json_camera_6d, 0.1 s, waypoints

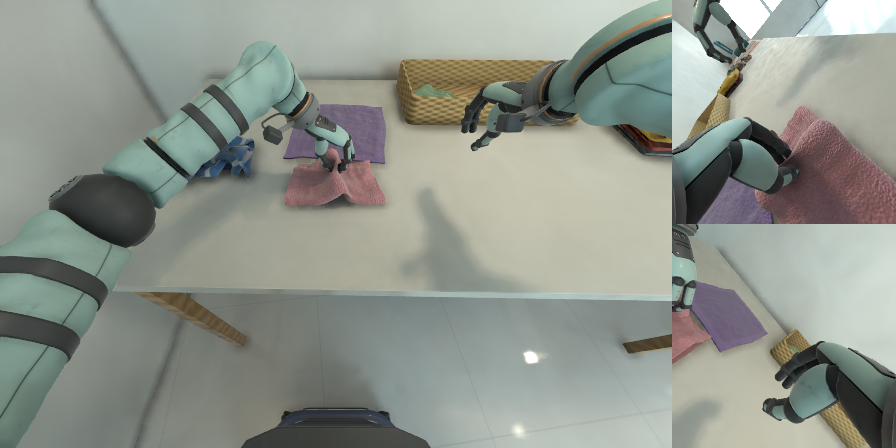R 229 -148 406, -2 40 91, -11 -91 40, 24, tips 13 21 105, 18 58 105, 3 58 105. L -4 -120 514, 0 58 82, -100 3 -2, 6, tips 14 -33 102, 18 -51 104, 4 -53 105. Base. Head 0 34. Camera 398, 0 -58 -81
{"right": {"position": [0.229, -0.148, 0.406], "rotation": [-0.994, 0.094, -0.062, -0.111, -0.910, 0.399], "gripper": 0.024, "thumb": [0.013, 0.021, 0.105], "index": [0.018, 0.058, 0.105], "middle": [0.003, 0.058, 0.105]}, "left": {"position": [-0.004, -0.120, 0.514], "rotation": [0.041, 0.815, -0.578, -0.999, 0.035, -0.023], "gripper": 0.006, "thumb": [0.014, -0.033, 0.102], "index": [0.018, -0.051, 0.104], "middle": [0.004, -0.053, 0.105]}, "base": [0.000, 0.000, 0.000], "head": [-0.001, 0.600]}

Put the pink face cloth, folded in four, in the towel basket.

{"right": {"position": [0.229, -0.148, 0.408], "rotation": [-0.994, 0.094, -0.062, -0.111, -0.910, 0.400], "gripper": 0.024, "thumb": [0.013, 0.021, 0.105], "index": [0.018, 0.058, 0.105], "middle": [0.003, 0.058, 0.105]}, "left": {"position": [-0.004, -0.127, 0.505], "rotation": [0.050, 0.814, -0.579, -0.999, 0.041, -0.029], "gripper": 0.000, "thumb": [0.015, -0.046, 0.097], "index": [0.017, -0.040, 0.100], "middle": [0.003, -0.048, 0.103]}, "base": [0.000, 0.001, 0.000], "head": [-0.001, 0.601]}
